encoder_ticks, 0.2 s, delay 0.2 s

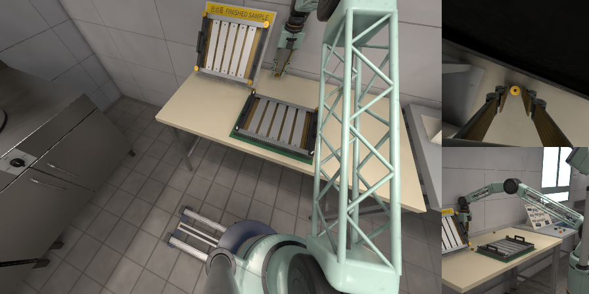R joints -14 61 53 0 66 0, 1037 253 30, 0 0 -100, 24 -97 0, 40. Torso joints 41. Base. Camera 43 236 634, 47 20 -86, 39 -92 0
1888,2746,2650,2048,2797,2050,40,41,0,0,2048

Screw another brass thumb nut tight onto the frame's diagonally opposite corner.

1887,2747,2652,2048,2794,2051,16,41,0,0,2048
